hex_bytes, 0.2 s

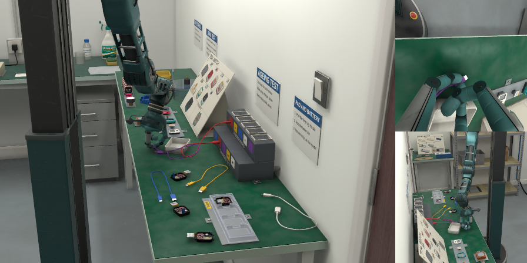R -171 756 1876, -9 94 32, 36 -27 89, 13, tips 0 -7 150, -18 -11 99, -14 8 151. Base. Camera 775, 0 35 94, 100 -1 0

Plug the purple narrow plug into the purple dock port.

89785E82480080A807FFF800800800800800800800800800800800800
